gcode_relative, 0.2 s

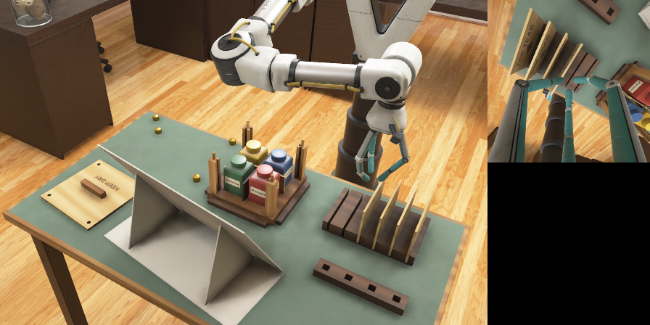R 364 83 960, -1 -1 -100, -10 -99 1, 24, tips 0 -19 199, 16 9 199, -16 10 199. Base. Camera 1285 150 1691, -71 -32 -62, -41 91 0

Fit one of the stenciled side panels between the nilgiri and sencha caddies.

G91 G1 X1.3 Y3.4 Z-14.2 A-0.1 B-0.2 C-0.1 S24.3
